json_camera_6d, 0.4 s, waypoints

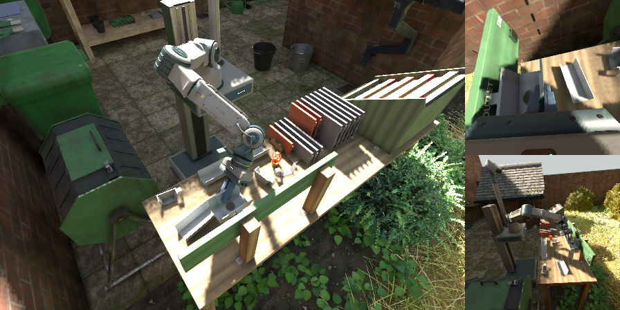R -30 139 838, -43 88 22, -56 -45 70, 6. Base. Camera 965, 1 -66 -75
{"arm": {"position": [-0.030, 0.139, 0.838], "rotation": [-0.708, -0.175, -0.684, -0.562, -0.448, 0.696], "gripper": 0.006}, "base": [0.000, 0.000, 0.000]}

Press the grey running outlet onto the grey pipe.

{"arm": {"position": [-0.030, 0.151, 0.852], "rotation": [-0.708, -0.176, -0.684, -0.562, -0.446, 0.697], "gripper": 0.000}, "base": [0.000, 0.000, 0.000]}
